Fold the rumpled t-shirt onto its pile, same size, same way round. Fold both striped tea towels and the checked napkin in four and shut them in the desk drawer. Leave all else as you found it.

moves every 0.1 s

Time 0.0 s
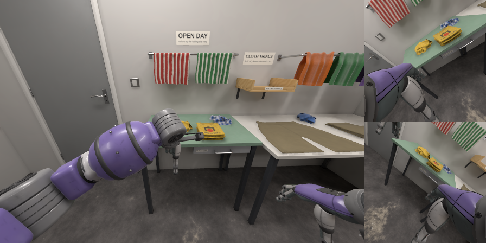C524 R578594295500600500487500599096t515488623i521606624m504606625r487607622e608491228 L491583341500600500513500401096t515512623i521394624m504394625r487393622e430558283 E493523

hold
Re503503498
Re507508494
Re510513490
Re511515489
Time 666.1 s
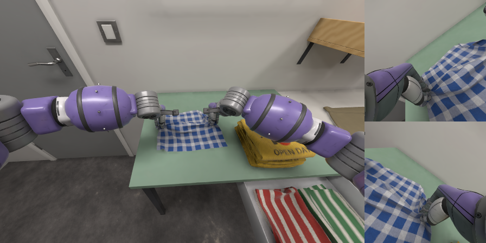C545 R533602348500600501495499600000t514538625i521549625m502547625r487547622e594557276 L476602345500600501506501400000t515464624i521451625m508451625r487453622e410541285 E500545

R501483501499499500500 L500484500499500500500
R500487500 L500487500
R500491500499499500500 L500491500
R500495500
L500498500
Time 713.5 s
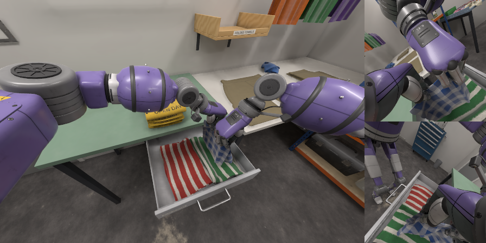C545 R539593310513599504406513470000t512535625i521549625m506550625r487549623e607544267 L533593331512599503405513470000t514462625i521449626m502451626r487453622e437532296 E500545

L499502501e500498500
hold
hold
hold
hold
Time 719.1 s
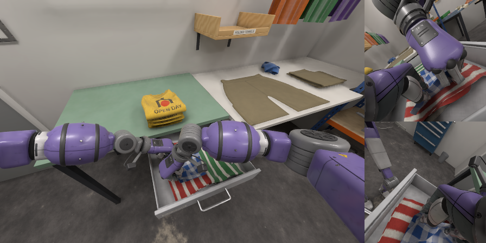C545 R493626293522597507407523470000t512535625i521549625m506550625r487549623e575564284 L486626314521597506407522471000t514462625i521449626m502451626r487453622e397549272 E500545

hold
R499499499t507537482 L499498501
R498498499t506529487i498486493m498494496r500502499 L498498501t504471487i498515493m503506496r500496501
R497498499t504509496i500503499m498506499r500510500 L497497500t502492496i499498499m502494499r499486501
R497498498t502493500i499512500m498511499r500513499 L497497500t500509499i499487500m502482501r499482500
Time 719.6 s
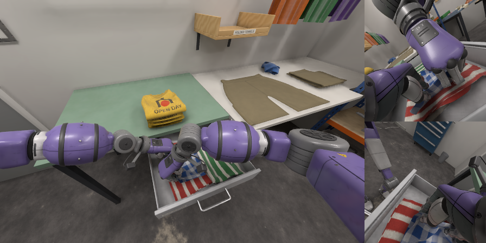C545 R492625293522597507407523471000t513536624i524549625m505553625r487553622e574564284 L485625314521597507407522471000t516461625i523448626m503448626r487449622e396549272 E500545

R498498499t502489500i497519500m499516500r500515499 L498497500t499514499i499487499m501484500r500487500
R498498500t501485501i498519500m500514501r501511499 L499498499t499517500i499483499m501486500r501492499
R498498500t500493500i499510500m500508500 L498498499t500508500i499491499m500495499r501495500
R498498499t500498500i500502500m500502500 L498498499i499496501m500499500
R498498499t500501500m500499500 L498498499t500499501i500501501
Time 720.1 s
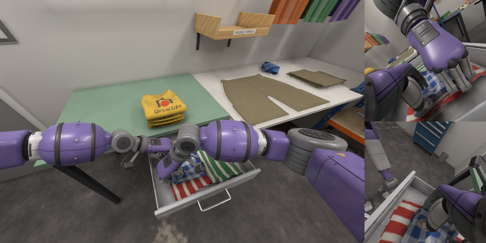C545 R491624292522597507407523471029t515525624i520569625m504569625r488568621e574564284 L484624314521597507407522471030t515476624i521431625m504431625r487433622e395548271 E500545

R498498499 L498499499r500499500
R498499500
L500500500t500499500
R500500500
hold
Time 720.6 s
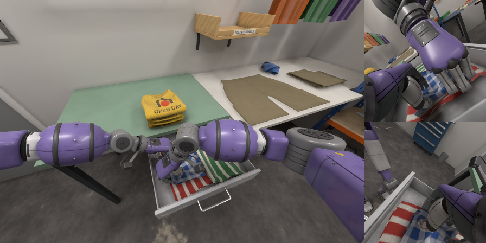C545 R490624292522597507407523471027t515526624i521568625m504568625r488569621e573563285 L483624314521597507407522471027t515474625i521432626m504432626r487432622e395548271 E500545

hold
R498496499500500501500 L498496499
R496492499 L496492498500499501500
R496486498499501503500 L494486498499499502500
R497481498499501504500e505491502 L494481499499498503500
R500478498499503505500 L495479500499497503500
